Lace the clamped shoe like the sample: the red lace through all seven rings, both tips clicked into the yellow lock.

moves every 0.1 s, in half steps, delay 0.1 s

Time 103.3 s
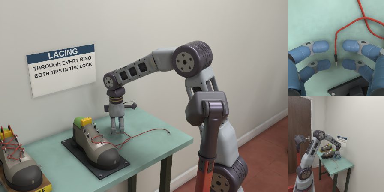C524 R473670526501600500519500402020t518482631i518518631m482518631r482482631e542568476

hold
hold
hold
R509512501500508500500
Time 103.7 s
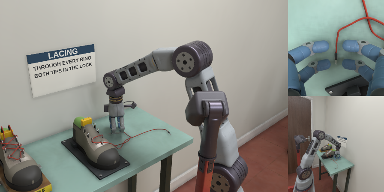C524 R473670526500600500522500402020t518482631i518518631m482518631r482482631e542568476

R518524502500514500500
R516526503500512500500
R507518502
R502510499
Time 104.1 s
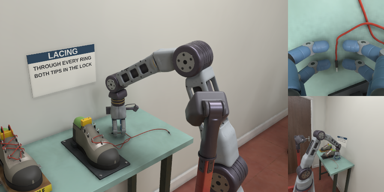C524 R475674527500600500515500401020t518482631i518518631m482518631r482482631e542568477

hold
hold
Rt500503500i500496500m500497500r500503500
Rt500505500i500495500m500495500r500505500
Ri500495500
